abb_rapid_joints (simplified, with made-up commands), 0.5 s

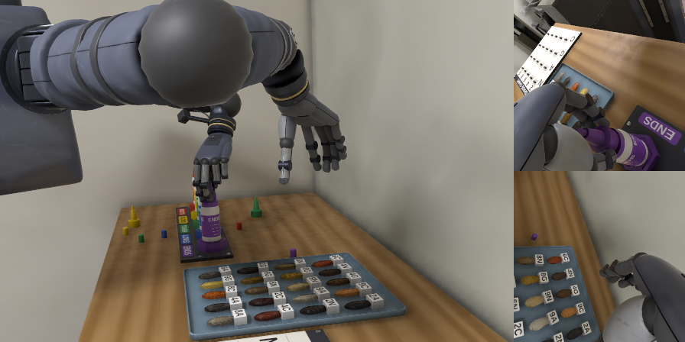R joints 90 94 -86 136 -105 60 -150, 407 -314 237, 0 0 -100, 96 30 0, 96, tips 15 -12 123, 21 106 124, 4 106 125, -13 107 122, -28 104 102. L joints 87 26 -101 85 127 -76 -93, 451 49 134, 0 -1 -100, 81 59 -1, 23, tips 15 -28 124, 23 -66 125, 5 -66 124, -10 -43 56, -22 -41 51. Torso joints 763. Base. Camera -173 -949 395, 60 78 -18, 79 -61 -5
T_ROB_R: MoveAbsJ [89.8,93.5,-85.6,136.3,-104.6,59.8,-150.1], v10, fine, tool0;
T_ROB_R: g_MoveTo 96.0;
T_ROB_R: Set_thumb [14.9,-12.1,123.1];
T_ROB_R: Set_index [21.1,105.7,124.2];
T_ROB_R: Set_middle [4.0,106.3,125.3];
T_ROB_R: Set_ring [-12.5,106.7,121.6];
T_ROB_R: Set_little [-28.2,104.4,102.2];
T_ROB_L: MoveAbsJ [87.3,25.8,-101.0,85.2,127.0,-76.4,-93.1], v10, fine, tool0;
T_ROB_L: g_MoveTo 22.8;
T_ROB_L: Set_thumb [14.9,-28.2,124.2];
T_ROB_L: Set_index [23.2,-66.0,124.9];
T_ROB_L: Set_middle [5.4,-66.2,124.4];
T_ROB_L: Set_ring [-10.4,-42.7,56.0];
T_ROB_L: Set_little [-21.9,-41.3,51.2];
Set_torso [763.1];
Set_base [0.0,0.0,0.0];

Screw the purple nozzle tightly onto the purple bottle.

T_ROB_R: MoveAbsJ [90.2,93.5,-85.3,136.2,-104.0,60.2,-150.3], v10, fine, tool0;
T_ROB_L: MoveAbsJ [89.9,10.1,-105.0,75.3,120.1,-101.5,-134.6], v150, fine, tool0;
T_ROB_L: g_MoveTo 7.8;
T_ROB_L: Set_thumb [13.9,-46.2,119.2];
T_ROB_L: Set_index [22.4,-56.8,122.5];
T_ROB_L: Set_middle [5.9,-59.2,122.2];
T_ROB_L: Set_ring [-10.2,-42.2,56.1];
T_ROB_L: Set_little [-21.2,-40.5,51.8];
Set_torso [760.5];
